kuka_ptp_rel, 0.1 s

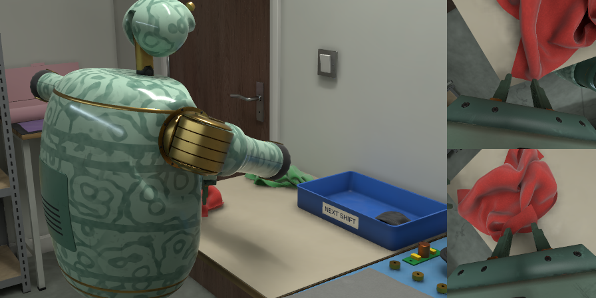R joints 76 -19 -95 81 -149 85 14, 336 245 850, 14 33 -93, 90 -43 -2, 40. L joints 86 103 -107 139 -135 80 -19, 254 407 851, 1 0 -100, -58 -82 0, 40. Torso joints 295. Base. Camera -488 -1200 1491, 52 81 -28, 84 -54 -2

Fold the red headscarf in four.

R: PTP_REL {A1 -0.88, A2 -0.20, A3 -0.70, A4 -0.78, A5 -0.55, A6 -0.74, A7 0.48}
L: PTP_REL {A1 -0.89, A2 -1.14, A3 -1.41, A4 -0.73, A5 -1.13, A6 -2.04, A7 1.94}
